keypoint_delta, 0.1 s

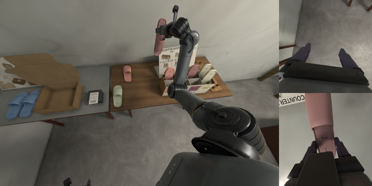R 154 341 699, -24 45 86, -96 0 -26, 62. L -342 718 -202, -35 93 13, 91 30 29, 94. Base. Head -49 60. Camera 1585, 0 87 50, 100 0 0

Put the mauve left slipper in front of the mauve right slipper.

R501500499495501499504501502 L501500499 B443494477
